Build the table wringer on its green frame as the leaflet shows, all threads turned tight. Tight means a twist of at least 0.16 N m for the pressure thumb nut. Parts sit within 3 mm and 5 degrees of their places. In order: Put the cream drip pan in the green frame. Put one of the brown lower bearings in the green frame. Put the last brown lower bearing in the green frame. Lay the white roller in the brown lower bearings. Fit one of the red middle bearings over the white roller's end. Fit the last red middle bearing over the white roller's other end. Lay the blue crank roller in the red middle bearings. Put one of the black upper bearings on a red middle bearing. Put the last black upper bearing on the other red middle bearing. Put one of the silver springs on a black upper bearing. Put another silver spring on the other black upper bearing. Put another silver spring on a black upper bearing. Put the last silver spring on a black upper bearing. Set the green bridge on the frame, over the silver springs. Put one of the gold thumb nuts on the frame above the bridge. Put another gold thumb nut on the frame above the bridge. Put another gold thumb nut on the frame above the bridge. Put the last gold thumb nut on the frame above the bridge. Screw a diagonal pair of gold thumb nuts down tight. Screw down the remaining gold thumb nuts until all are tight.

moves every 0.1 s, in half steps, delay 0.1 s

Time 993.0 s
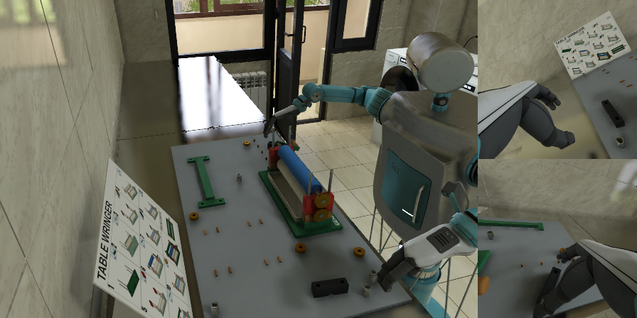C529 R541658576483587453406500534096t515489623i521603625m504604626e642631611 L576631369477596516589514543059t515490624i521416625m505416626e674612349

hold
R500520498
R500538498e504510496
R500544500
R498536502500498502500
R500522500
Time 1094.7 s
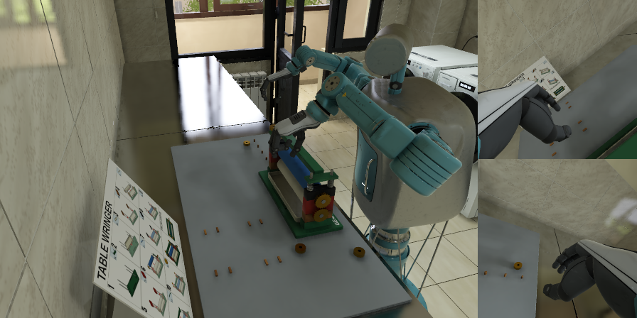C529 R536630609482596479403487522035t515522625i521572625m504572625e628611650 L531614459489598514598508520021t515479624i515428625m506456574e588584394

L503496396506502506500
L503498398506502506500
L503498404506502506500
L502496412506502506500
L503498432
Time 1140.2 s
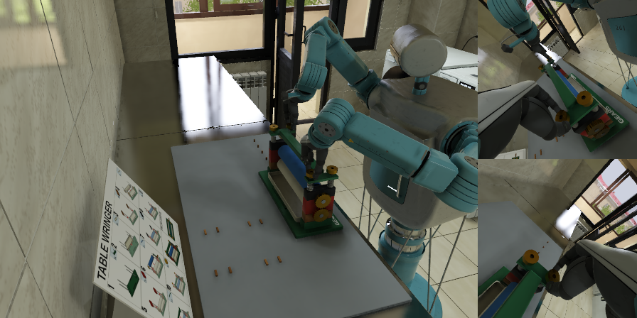C529 R544622527500600500482500598011t514528624i516565625m506543566e574558567 L548622450500600500519500402011t518472624i515435625m506456564e610597397

R498500498500488500500t499500500i501500500m500500502 L500500500498490498500t499500500i500499500m500501501
R500500500500448500500t500499500i500501500m500500502 L500500500498448498500t500501500e535488474
R500500500500412500500t500498500i500501500 L498500500498412498500t500501500i500498500
R500500500500394500500t500498500i500501500 L500500500500394500500t500502500i500498500
R500500500500390500500e506500584 L502500502500390500500e555466475
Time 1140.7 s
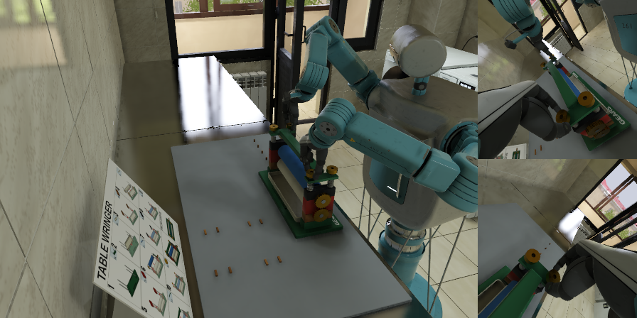C529 R544622527500600500460500592015t514526624i516568625m506543566e575557570 L548622450501600499540499408015t517474624i515432625m506457564e614595395

R500500502500392500500 L502500502500392500500
R500498502500392500500t500499500m500500502 L500500502500392500500t500501500m500500504
R500500500498392498500t500498500i499501500m500500504e501538608 L500500502502390500500t499501500i500499500m500500506
R500500500500390498500 L498500502500388502500t499501500m500500506
R500500502500402500500t501504500i499497500m500500506 L498498500500400502500t498496500i500503500m500500507e470448546
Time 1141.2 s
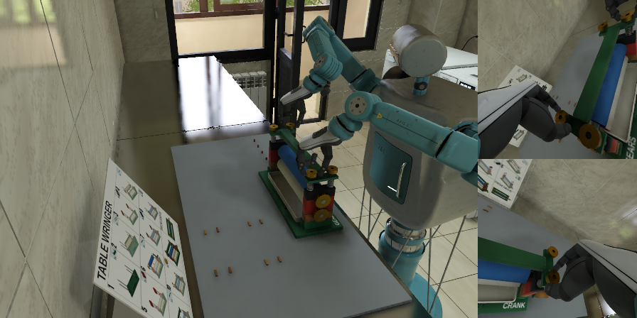C529 R544622527500600500401500516017t514524624i516568625m506543568e576561595 L549622451501600500599499484017t517476624i515431625m506457568e621585393

R500500502500428502500t502507499i500495499m500500504 L498498500500426502500
R500500500500466500500t501501500i499499500m500500503 L500500498500464500500
R500500498500504500500t500501500i500498500 L500500498500504500500m500499500
R500502498500544498500t500508498i501491498m500500499 L500500498500544500500t502492498i501507498m500500498
R500502498500582498500t501516496i502484495m500500497e500446426 L500502500500582498500t502486496i502513496m500500497
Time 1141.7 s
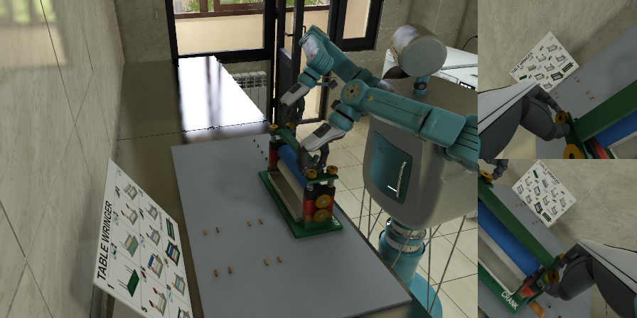C529 R544622527500600500406500467015t515525624i515568625m506543574e576570609 L548622451500600500594500533014t514474624i515433625m507457574e617578400

R500500498500604500500t502517496i503483495 L500502498502604498500t501483495i502514496m500500497
R500500498500610502500t503517496m500500497e502446390 L500500498502610500500i502514496m500500497e520548467
R500500500500610500500m500500497 L498500500502610502500t500484496i502515496m500500497e501550480
R498500500502612500500t505516495m500500497 L498500498502610500500m500500497e474554495
R498500498502614500500t505515496i501484495m500500497 L498500498502612500500t500483495m500500497
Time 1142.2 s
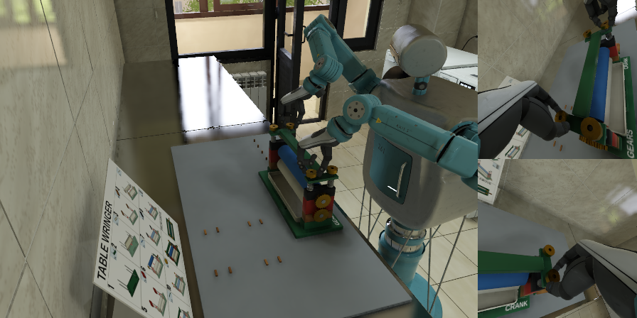C529 R544622527500600499414500551011t513528624i517565625m507543569e576558585 L549622451500600499586499448011t516472624i515435624m507457569e622589392

R498500498502614500500 L498500500500614500500
R498500500500604500500t505514496i501486496m500500497e493506432 L498500500500604500500t499484495m500500497
R498500500500576500500t505513496i502487496m500500497 L498500500502578500500
R500500500500546500500t505512497i502488497 L498500502502548500500
Rt504512497m500501498 Lt498485495m500499498
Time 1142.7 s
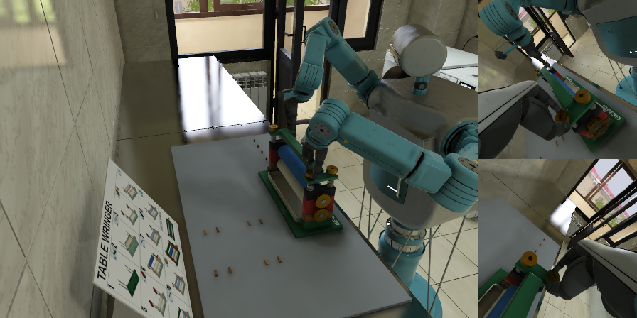C529 R544622527500600500489500599011t514528624i515565625m507543565e574558566 L549622450500600500511500401011t517472624i515434625m507457565e608598398

Rt503513497i501487496
Rt503512497m500501499
hold
Ri502488497m500501500 Lt497484495m500499499
L498500500
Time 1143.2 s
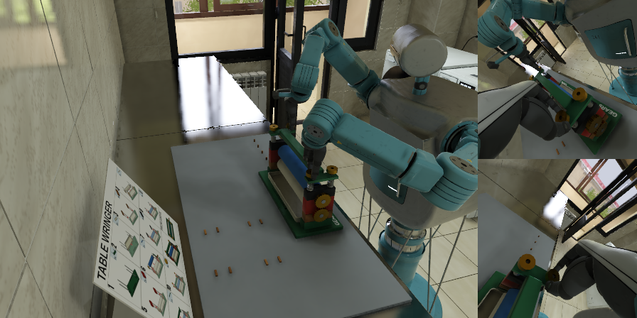C529 R545622527500600500497500600012t515528624i515565625m507544563e574558565 L549622451500600500502500400012t517472624i515435625m507456563e606598400

hold
hold
hold
R498500500500498500500t503511497i502489497 L498500500500498500500t497485496
R498500500500486500500t501505499i501494499 L498500500500484498500t498493498i501507498
R498500500500466500500t500499500i499500500 L496500500498464498500t501500500i500499500
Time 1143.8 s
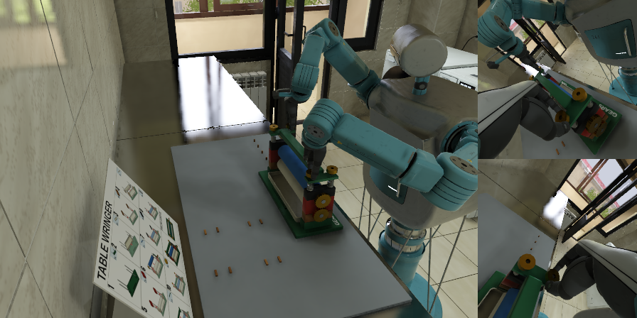C529 R545622527500600500497500600012t515528624i515566625m507545563e574558565 L549622450499600500503500400012t516472624i515435625m507455562e607598400

R498500500500432500500i500501500 L496500500498430500500t501501500
R498500500500402500500t500499500i500502500 L498500500500402500500t501501500i500499500e560480459
R500500500500390500500t500498500i501502500e510494576 L502500502502392500500t500502500i500499500
R502500500500390500500t499498500i500502500 L502498502502390500500i500499500
R502500500500392500500 L500498502500392500500
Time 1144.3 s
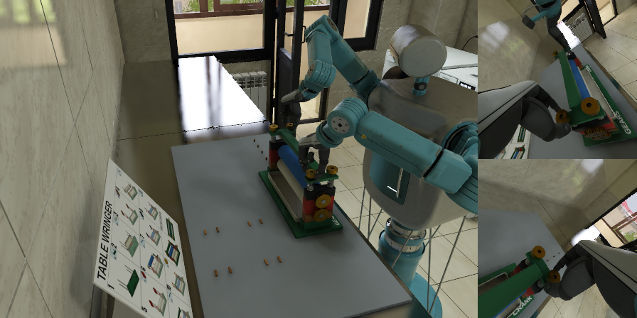C529 R544622527500600500444500583016t516525624i515568625m507545563e575557576 L548622450500600499556499417016t516475624i515432625m507455562e618594392

R500500500500394500500i500501500m500499504e501530604 L500500502500392500500t500501500i500499500m500501503
R498500502500392500500i500501500m500499506 L500500502500388500500i500499500m500501505
R500500502500390500500t500502500i500498500m500499510e502558610 L500498500500388502500t499499500i500500501m499501511
R500500502500410500500t500501500 L498498500500410502500i500501500
R500500500500442500500t500507499i501492499m500500504 L498500500500440502500t500492499i501508499m500500504
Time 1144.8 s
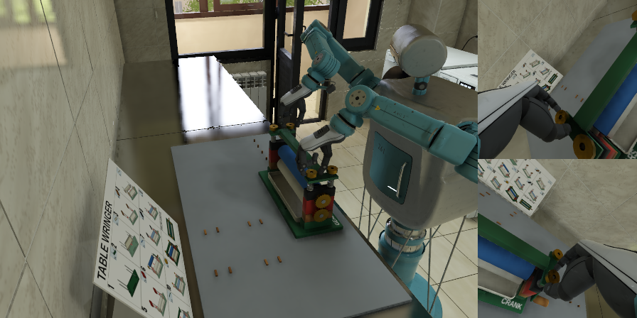C529 R544622527500600500401500487018t516524624i515570626m507544569e576566603 L549622451501600500599499512017t516476624i515431625m507456568e618583396

R500502498500484500500t500503500i500497500m499500502 L500502498502482500500t499497500i500504500m500500502
R500502498500520498500t500504499i501495499 L500500498500520500500t500497499i500504499
R500502498500560498500t500511497i501489497m500500498e499460448 L500502500500560498500t501490497i501510497m500500498
R500502500500592498500t501518495i502482494m500500497 L500502500500592498500t502483496i503516495m500500497e532540460
R500500498500608500500m500500497 L500500498502608500500t501484496m500500497
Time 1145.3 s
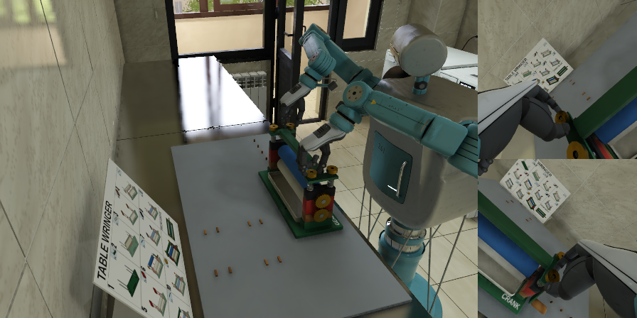C529 R544622527500600500402500483013t515527624i516566625m506543574e575567604 L548622451500600499599500517013t515473624i515434625m506457573e617582397

R500500500502610500500t503517496i502483495m500500497e500452390 L500500498502610500500t500484496i502516495m500500497
R500500500502610500500m500500497 L498500498502608500500m500500497
R500498500502610500500m500500497 L498500498502608500500m500500497
R500500500500610500500i503484495m500500497e496494412 L498500498500610500500m500500497
R498500500500610502500t503514496i502486496m500500497 L498500500500612500500
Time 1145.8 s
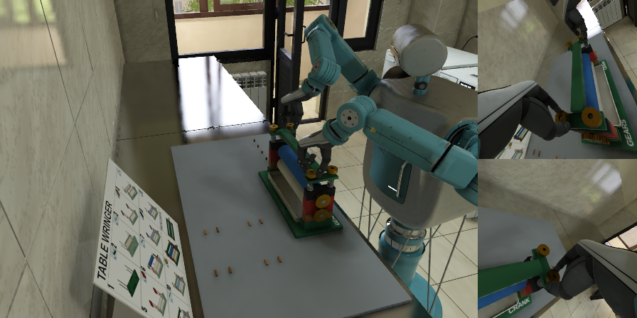C529 R544622527501600500432500573011t514528624i515565625m506544568e575557578 L549622451501600499569499427011t517472624i515435625m506456568e619594392

R500500500500594502500t503511497i502488497m500500497 L498500500502596500500m500500497
R498500498502564500500t503509497i501490497 L498500500502568500500e458506534
R498500498500526500500t501505499i501495499 L498500500500528500500t499493498i501507498m500500499
R500500500500488500500t499500500i500499500m500500502 L498500500500488500500t499500500i500499500m500500502
R500500500500446500500t500499500i500501500m500500502 L498500500500448500500t500501500i500499500m500500502
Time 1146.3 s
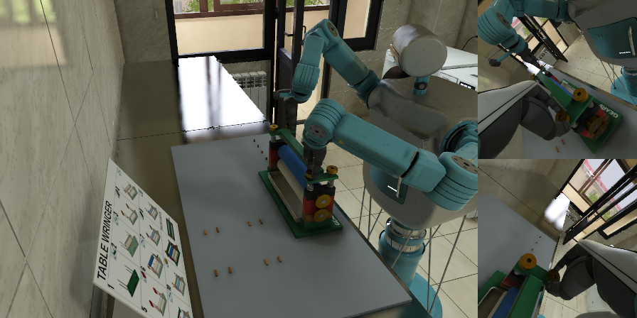C529 R544622527500600500494500600012t515528624i515566625m506544565e573559565 L549622450500600500506500400011t518472624i515435625m506456564e607598399

R498500500500412500500t500499500i500501500e513486549 L498500500500412498500t500501500i500498500e556484461
R500500500500394500500t500498500i501501500 L500500502500394498500t500502500i500499500
R502498500500390500500t499497500i500502500 L502498502500390500500i500499500
R500498502498390500500e505510594 L502498502500392502500
R498500502498392500500t500498500m500500502 L500500502502392500500t499501500m500500503
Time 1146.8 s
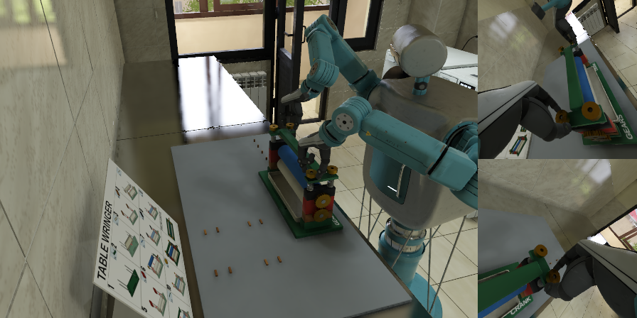C529 R544622527500600500427500568016t515525624i516569626m506544567e575557579 L548622450501600499573499431016t517475624i515432625m506456566e619593392

R500500500500392500500m500500505 L500500502502390500500t499501500i500499500m500500505
R500502500500390500500m500500506 L498500500500388500500m500500502e478442539
R500502502500402500500t501505501i500495500m500500506 L498498500500398502500t498496500i500504500m500500505
R500500502500428500500e505544564 L500498500500426502500i500504500
R500498500500466500500t500505500 L500500500500464500500
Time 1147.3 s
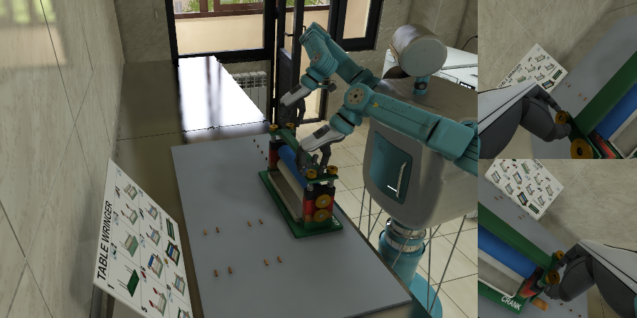C529 R544622527500600500402500478018t515524624i515570626m506543573e575569606 L548622451500600500598500521016t516475624i515431625m507457570e618580398

R500500498500506500500t500504499i501495499m500500499 L500500498500504500500i501502499
R500502498500544500500t500508497i501491497m500500497 L500502498500544500500t502490498i502509498m500500498
R500500498500580498500t500507498i501492498e498448426 L500502498500582498500t502483495i502515496m500500497
R500500498500604498500t501507498i501492498m500500497 L500500498500604498500t502483495m500500497
R500500500500610500500t502511497i501489497m500500497 L500500498502610500500t500482495i502516496m500500497
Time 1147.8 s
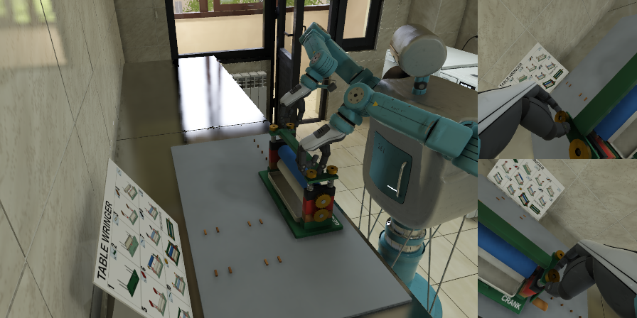C529 R544622527501600500400501493013t514527624i515566625m507543572e575566602 L548622451501600499600499506012t516472624i516435625m507457572e619583396

R500500500502610502500t503516496i502483495m500500497e501462392 L498500498502610500500i502516495m500500497
R500500500502610500500m500500497 L498500498502608500500t499483495m500500497
R500500500502610500500t502512497i502488496m500500497 L498500498502610500500t499485496i502514496m500500497e461532514
R500500500500610500500t502512497i502487496m500500497 L498500500502612500500t498486496i502513496m500500497
R500500500500602500500m500500497e495506434 L498500500502604500500t498487497i502512497m500500497
